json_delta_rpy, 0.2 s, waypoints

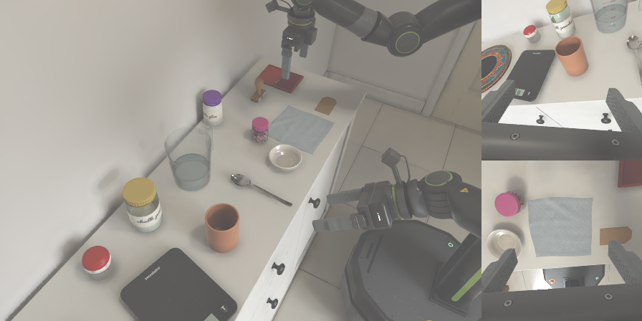R 598 48 1026, 0 0 -100, 0 -100 0, 110. L 335 472 1021, 82 27 -50, 4 -91 -41, 110. Camera 265 950 1664, 33 -59 -74, -87 -50 1

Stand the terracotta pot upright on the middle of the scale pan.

{"right": {"position": {"x": 0.0, "y": 0.5, "z": -1.1}, "rotation": {"roll": 0.1, "pitch": -0.1, "yaw": 0.0}}, "left": {"position": {"x": 5.0, "y": 0.6, "z": -2.5}, "rotation": {"roll": 0.0, "pitch": -0.1, "yaw": 0.0}, "grip": 0.96}}
